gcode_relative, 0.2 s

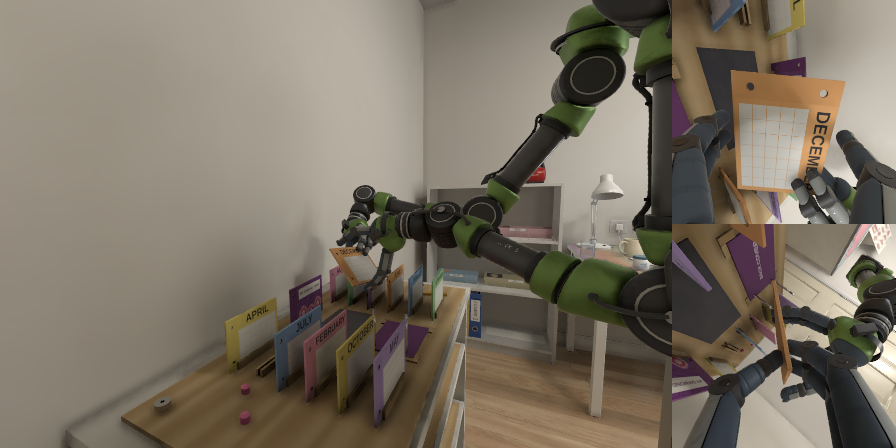R 578 -7 188, -49 80 -35, -69 -10 72, 0, tips 0 -7 145, 12 8 146, -12 8 146. L 557 60 175, 73 1 -68, 67 -19 72, 117, tips 0 68 145, 12 -66 147, -12 -66 147. Base. Camera 242 731 357, 48 -87 -11, -88 -48 -3

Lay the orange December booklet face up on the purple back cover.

T2 G91 G1 X-0.4 Y-0.2 Z-0.1 A0.0 B0.0 C0.0 S112.5
T2 M100 (thumb) 0.0 -4.0 0.0
T2 M100 (index) 0.0 3.0 -0.2
T2 M100 (middle) 0.0 3.0 -0.2
